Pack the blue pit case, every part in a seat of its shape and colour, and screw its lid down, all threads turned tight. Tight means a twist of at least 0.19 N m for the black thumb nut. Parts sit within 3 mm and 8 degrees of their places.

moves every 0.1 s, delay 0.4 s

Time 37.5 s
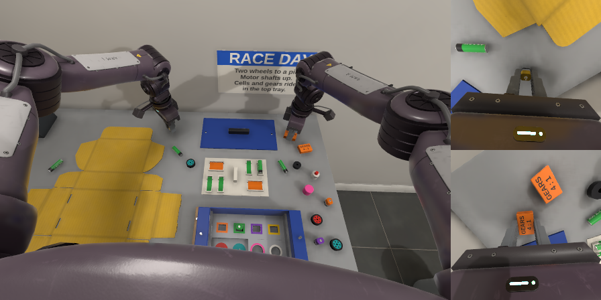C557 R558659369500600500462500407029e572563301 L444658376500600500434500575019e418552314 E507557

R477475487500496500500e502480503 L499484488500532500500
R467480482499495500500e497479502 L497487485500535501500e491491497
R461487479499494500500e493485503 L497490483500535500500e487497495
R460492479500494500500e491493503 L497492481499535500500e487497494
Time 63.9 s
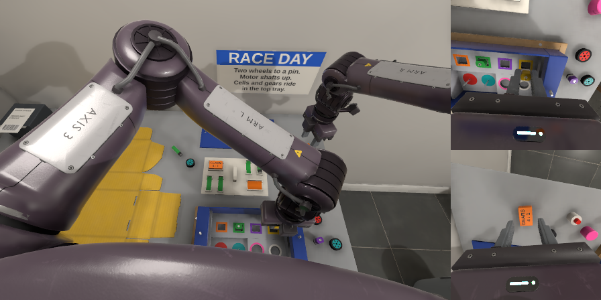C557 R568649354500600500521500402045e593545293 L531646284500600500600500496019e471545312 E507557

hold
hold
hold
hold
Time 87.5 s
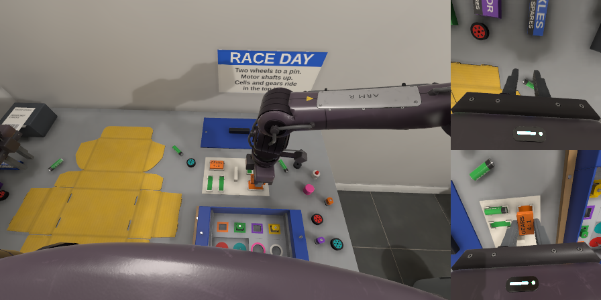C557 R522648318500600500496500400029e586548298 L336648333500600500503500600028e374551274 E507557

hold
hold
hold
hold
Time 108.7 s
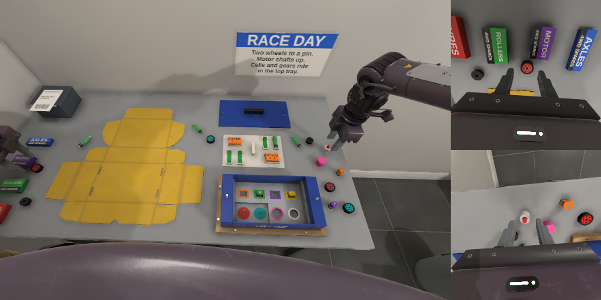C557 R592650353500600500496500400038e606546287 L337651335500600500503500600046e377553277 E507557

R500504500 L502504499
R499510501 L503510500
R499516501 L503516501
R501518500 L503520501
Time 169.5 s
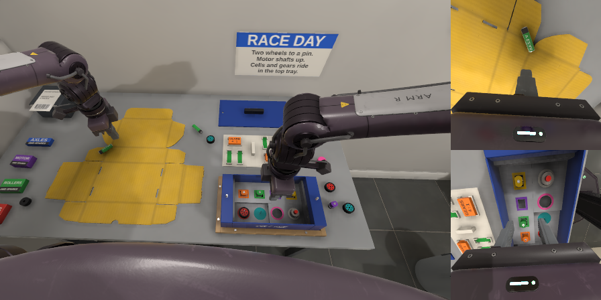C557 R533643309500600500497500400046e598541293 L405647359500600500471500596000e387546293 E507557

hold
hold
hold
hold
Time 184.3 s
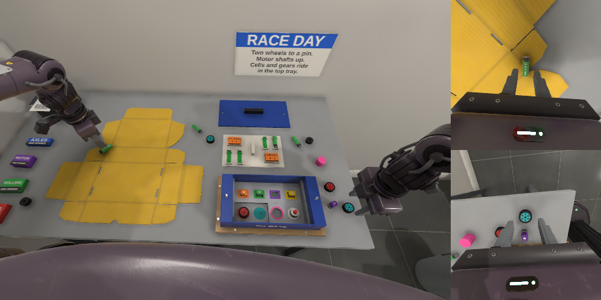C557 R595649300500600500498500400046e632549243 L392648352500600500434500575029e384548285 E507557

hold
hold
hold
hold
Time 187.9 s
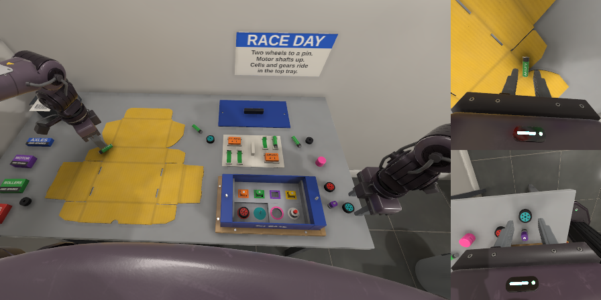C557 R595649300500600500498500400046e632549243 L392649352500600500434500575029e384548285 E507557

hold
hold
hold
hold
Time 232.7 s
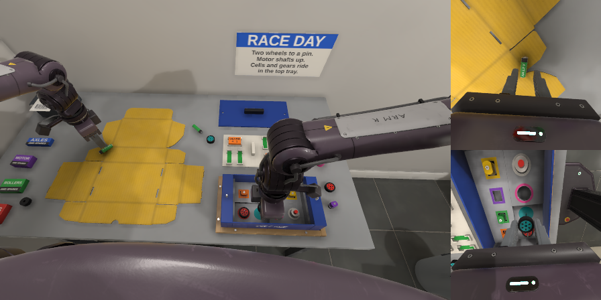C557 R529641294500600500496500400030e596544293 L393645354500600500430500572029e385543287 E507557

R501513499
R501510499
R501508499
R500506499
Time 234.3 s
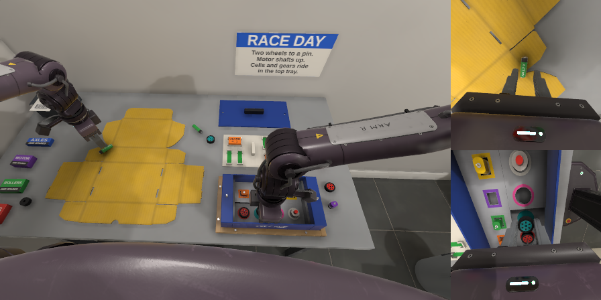C557 R529648294500600500496500400030e595548294 L393645354500600500430500572029e385543287 E507557

hold
hold
hold
hold
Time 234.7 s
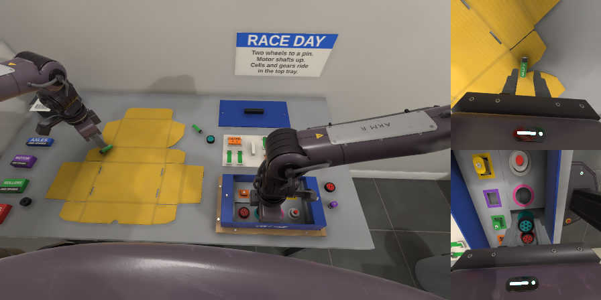C557 R529648294500600500496500400030e595548294 L393645354500600500430500572029e385543287 E507557

hold
hold
hold
hold
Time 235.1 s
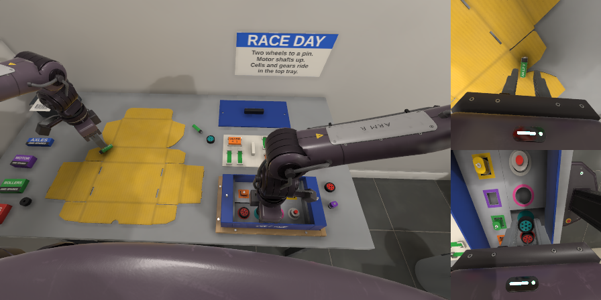C557 R529648294500600500496500400030e595548294 L393645354500600500430500572029e385543287 E507557

hold
hold
hold
hold
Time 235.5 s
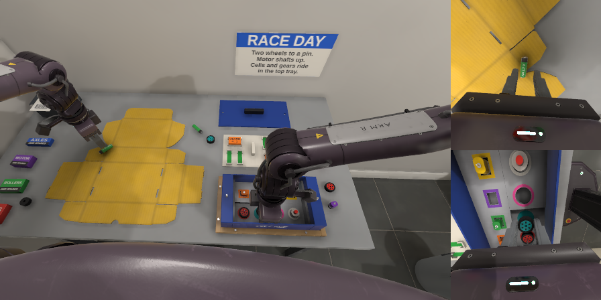C557 R529648294500600500496500400030e595548294 L393645354500600500430500572029e385543287 E507557

hold
hold
hold
hold
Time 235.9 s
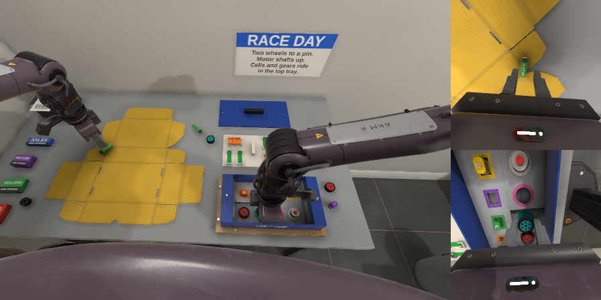C557 R529648294500600500496500400030e595548294 L393645354500600500430500572029e385543287 E507557

hold
hold
hold
hold
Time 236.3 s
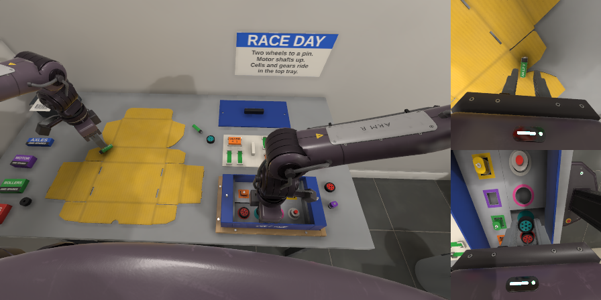C557 R529648294500600500496500400030e595548294 L393645354500600500430500572029e385543287 E507557

hold
hold
hold
hold
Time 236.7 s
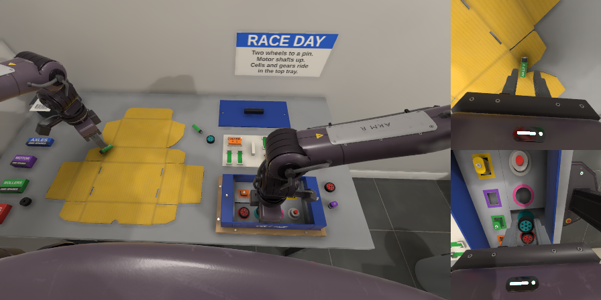C557 R529648294500600500496500400030e595548294 L393645354500600500430500572029e385543287 E507557

hold
hold
hold
hold
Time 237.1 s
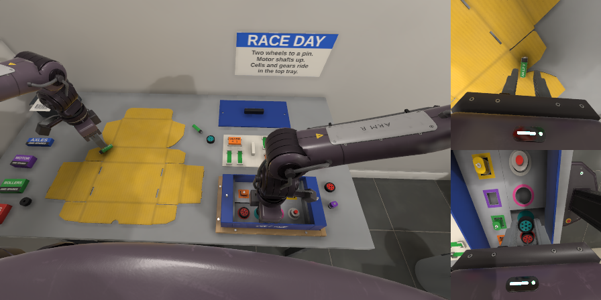C557 R529648294500600500496500400030e595548294 L393645354500600500430500572029e385543287 E507557

hold
hold
hold
hold
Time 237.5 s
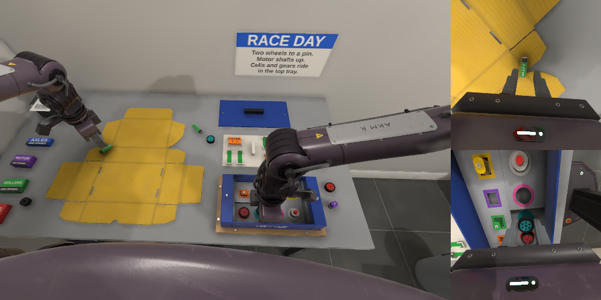C557 R529648294500600500496500400030e595548294 L393645354500600500430500572029e385543287 E507557

hold
hold
R501504499
R501508499
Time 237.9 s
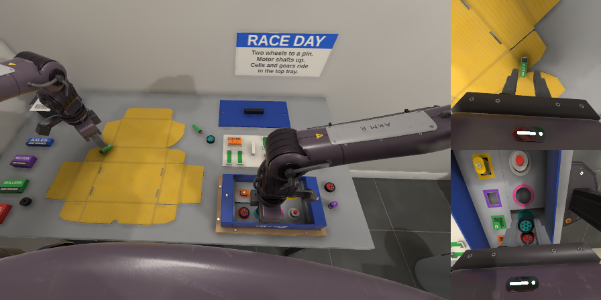C557 R529648294500600500496500400030e595548294 L393645354500600500430500572029e385543287 E507557

R501510499
R501510499
R501509499
R500507499500500500510
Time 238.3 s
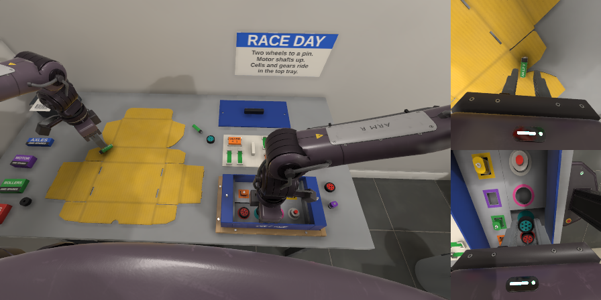C557 R529650294500600500496500400030e595549294 L393645354500600500430500572029e385543287 E507557

R500503499500500500507
hold
R501500499
R501499499
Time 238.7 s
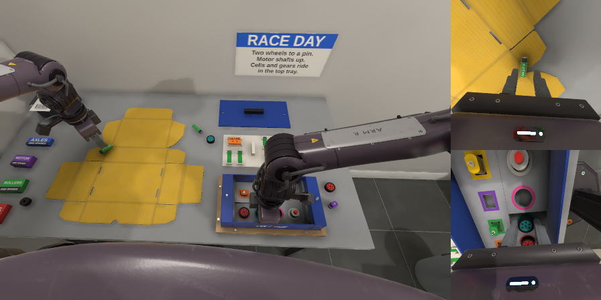C557 R529654294500600500496500400030e595552294 L393645354500600500430500572029e385543287 E507557

R501494499
R502487499e502490500
R508478500500499500500e509482497
R517471501500497500500
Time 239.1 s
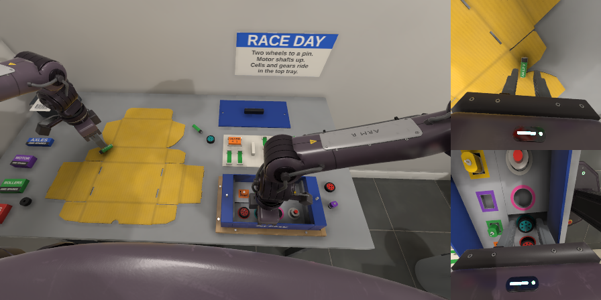C557 R529654294500600500496500400037e595552294 L393645354500600500430500572029e386543287 E507557

R529471502500496500500 L501498499
R540474503500495500493
R546478503500494500500 L500498500
R548482503500494500500
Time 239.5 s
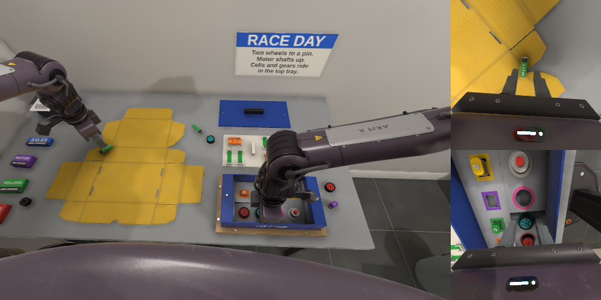C557 R530651297500600500499500400037e597551294 L391651356500600500430500571029e384549289 E507557

R549485504500495500500
R550488504500495500500e529492456 L499500500500499500500
R550494504500494500500
R549500505500494499500 L500499500
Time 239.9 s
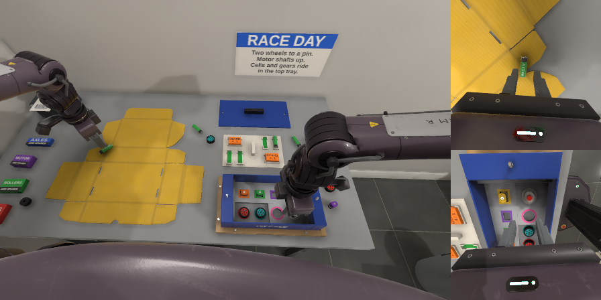C557 R551635296500600500507500400037e616538276 L393645354500600500430500572029e386543287 E507557

R546512504500494499500
R540522503500494499500
R526525501500496500500 L500499499
R512523500501497500500
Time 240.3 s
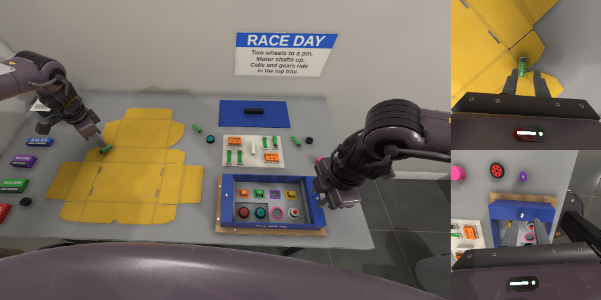C557 R570632298499600500514500401030e627538256 L392645354500600500430500571029e386543288 E507557

R504515500501498499500
R501507500
R500502499
L500499499
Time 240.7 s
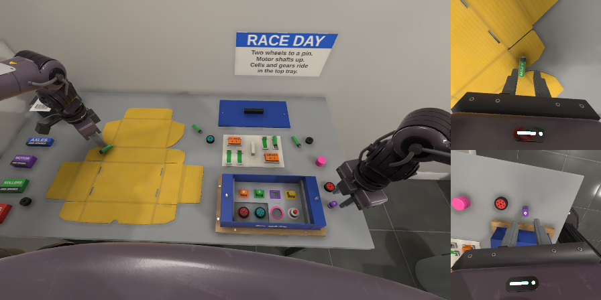C557 R583646302499600500523500403030e629547253 L390649354500600500429500570029e385548287 E507557

hold
hold
hold
R500500499
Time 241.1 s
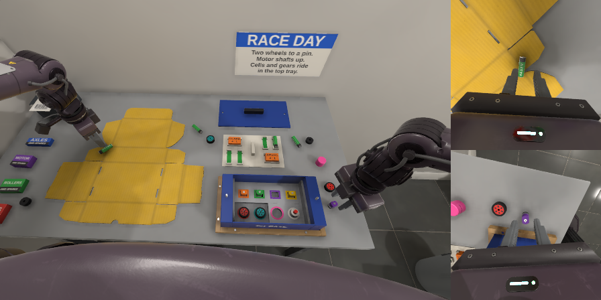C557 R585645300500600500523500403030e629543251 L392645355500600500430500571029e386543288 E507557

R499500499
L500499499
hold
R500500499
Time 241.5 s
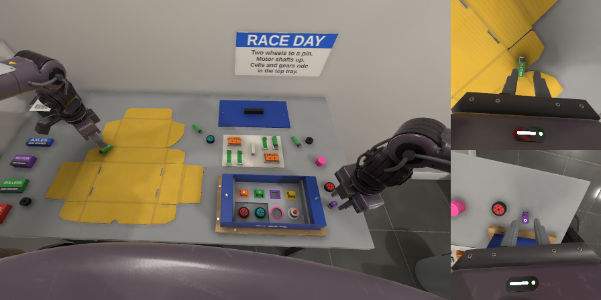C557 R584649302500600500524500403030e629547253 L390649353500600500428500570029e385548286 E507557

hold
hold
hold
hold
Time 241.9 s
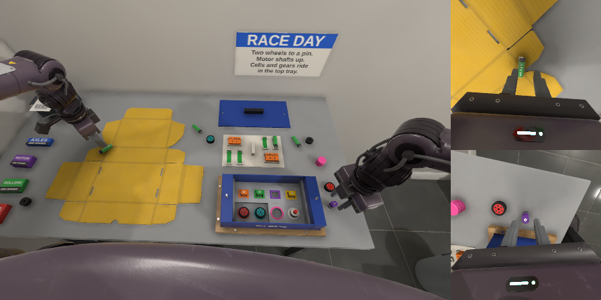C557 R584645300500600500523500403030e629543251 L392645355500600500430500571029e386543288 E507557

hold
hold
hold
hold
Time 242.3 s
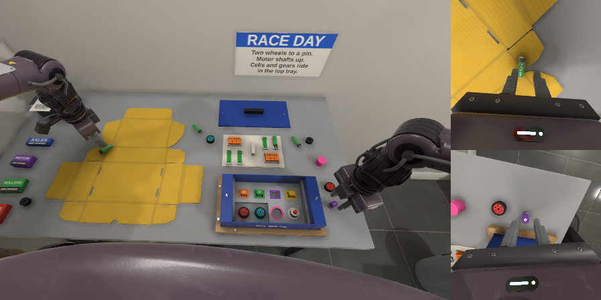C557 R583649301500600500524500403030e629547254 L390649354500600500429500570029e385548286 E507557

hold
hold
hold
hold
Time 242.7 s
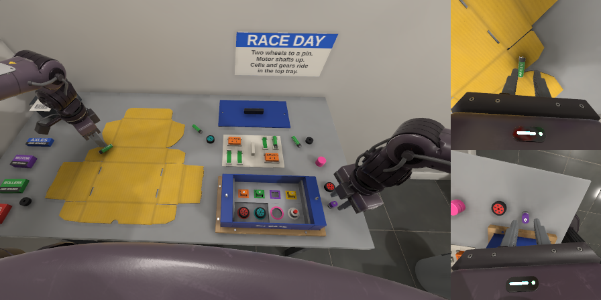C557 R584645300500600500523500403030e629543251 L392645355500600500430500571029e386543288 E507557

hold
hold
hold
hold
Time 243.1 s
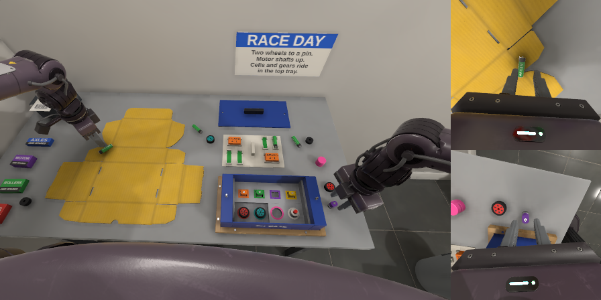C557 R584645300500600500523500403030e629543251 L392645355500600500430500571029e386543288 E507557

hold
hold
hold
hold
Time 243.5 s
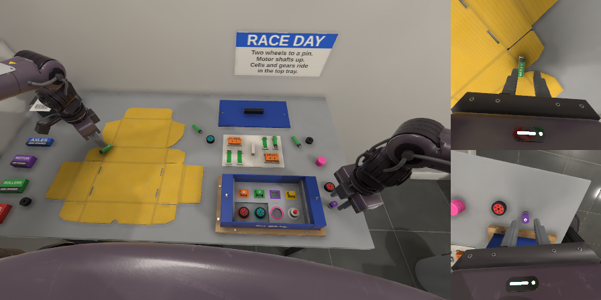C557 R584645300500600500523500403030e629543251 L392645355500600500430500571029e386543288 E507557

hold
hold
hold
hold
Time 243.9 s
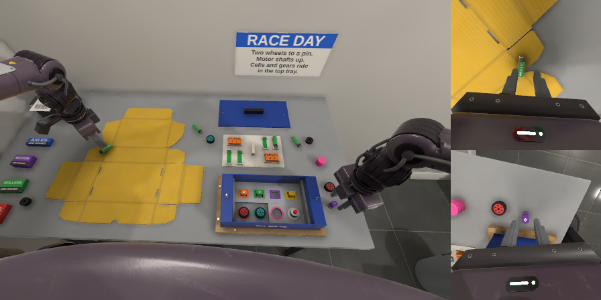C557 R584645300500600500523500403030e629543251 L392645355500600500430500571029e386543288 E507557

hold
hold
hold
hold
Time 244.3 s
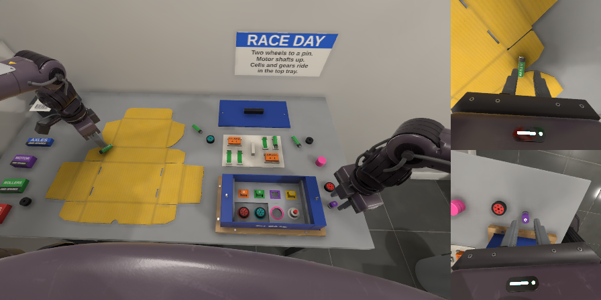C557 R584645300500600500523500403030e629543251 L392645355500600500430500571029e386543288 E507557

hold
hold
hold
hold
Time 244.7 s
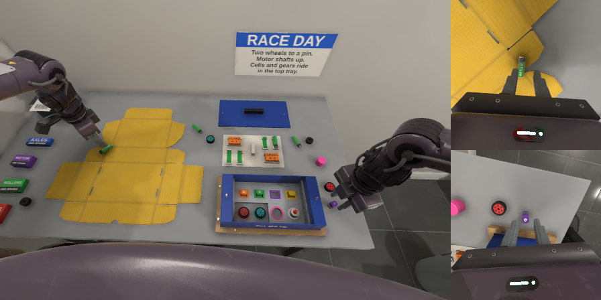C557 R584645300500600500523500403030e629543251 L392645355500600500430500571029e386543288 E507557

hold
hold
hold
hold
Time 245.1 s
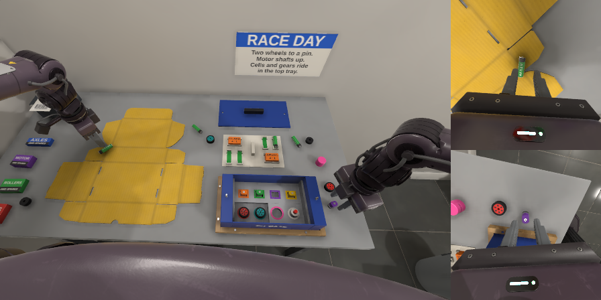C557 R584645300500600500523500403030e629543251 L392645355500600500430500571029e386543288 E507557

hold
hold
hold
hold
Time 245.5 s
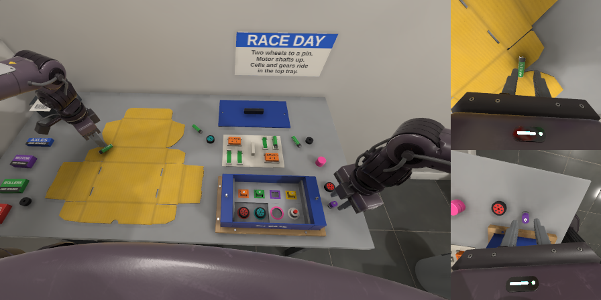C557 R584645300500600500523500403030e629543251 L392645355500600500430500571029e386543288 E507557

hold
hold
hold
hold
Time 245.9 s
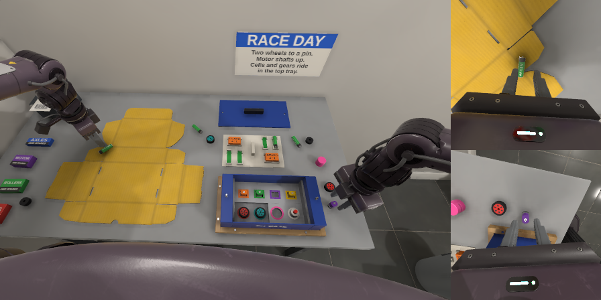C557 R584645300500600500523500403030e629543251 L392645355500600500430500571029e386543288 E507557

hold
hold
hold
hold
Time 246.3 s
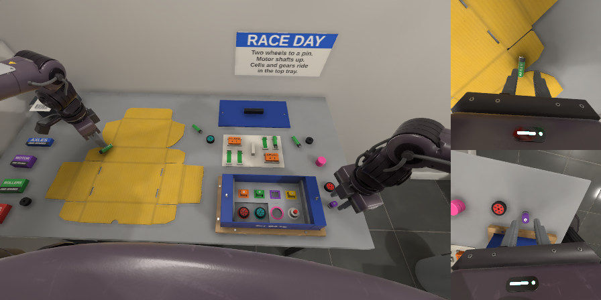C557 R584645300500600500523500403030e629543251 L392645355500600500430500571029e386543288 E507557

hold
hold
hold
hold
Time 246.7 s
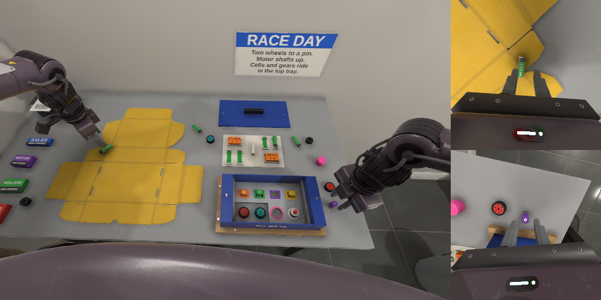C557 R584645300500600500523500403030e629543251 L392645355500600500430500571029e386543288 E507557

hold
hold
hold
hold
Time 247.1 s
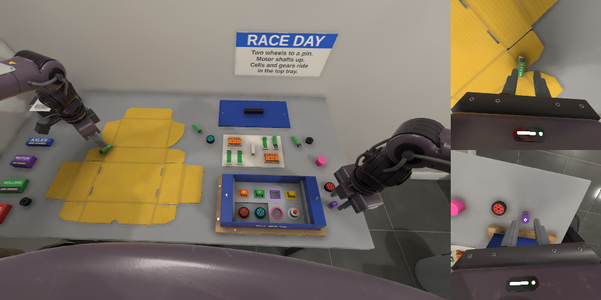C557 R584645300500600500523500403030e629543251 L392645355500600500430500571029e386543288 E507557

hold
hold
hold
hold
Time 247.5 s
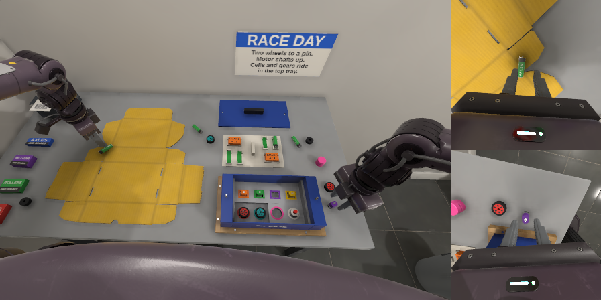C557 R584645300500600500523500403030e629543251 L392645355500600500430500571029e386543288 E507557

hold
hold
hold
hold
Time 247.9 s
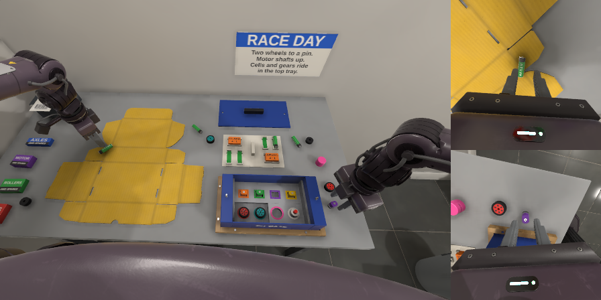C557 R584645300500600500523500403030e629543251 L392645355500600500430500571029e386543288 E507557

hold
hold
hold
hold
